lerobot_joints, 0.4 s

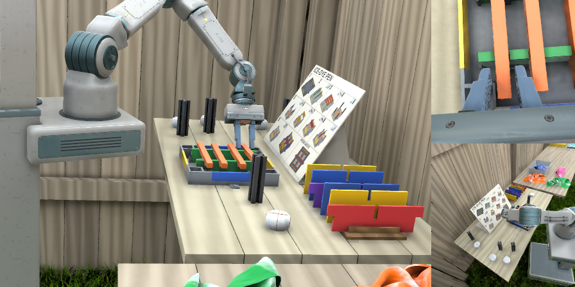R joints -36 59 -52 113 19 36 92, 481 -140 52, -19 -51 -84, -94 35 0, 28. Torso joints 544. Base. Camera -481 -1554 544, 50 82 -28, 86 -50 8
{"j1.pos": -36.2, "j2.pos": 59.0, "j3.pos": -51.7, "j4.pos": 112.9, "j5.pos": 19.0, "j6.pos": 35.6, "j7.pos": 91.9, "grip.pos": 25, "t1.pos": 543.7, "forward.pos": 0.0, "left.pos": 0.0, "turn_left.pos": 0.0}

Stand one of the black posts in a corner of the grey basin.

{"j1.pos": -41.5, "j2.pos": 48.9, "j3.pos": -55.1, "j4.pos": 114.8, "j5.pos": 15.9, "j6.pos": 39.9, "j7.pos": 88.8, "grip.pos": 25, "t1.pos": 543.7, "forward.pos": 0.0, "left.pos": 0.0, "turn_left.pos": 0.0}
